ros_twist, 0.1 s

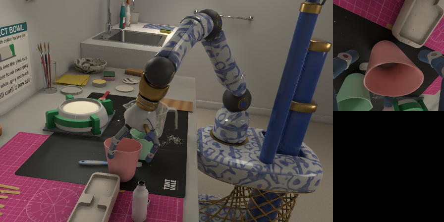R 416 375 106, 28 -3 -96, 96 -9 28, 111, tips 0 -63 146, 54 31 146, -55 32 147. Base. Camera 294 1059 549, 3 -91 -41, -99 -8 10

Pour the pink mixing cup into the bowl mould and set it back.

twist: {linear: {x: 0.020, y: -0.008, z: -0.073}, angular: {x: 0.00, y: 0.00, z: 0.00}}
gripper: {position: 0.090}
thumb: {thumb_x: 0.000, thumb_y: 0.000, thumb_z: 0.000}
index: {index_x: -0.012, index_y: -0.013, index_z: 0.000}
middle: {middle_x: 0.016, middle_y: -0.010, middle_z: 0.000}
cmd_vel: {linear: {x: 0.000, y: 0.000}, angular: {z: 0.00}}
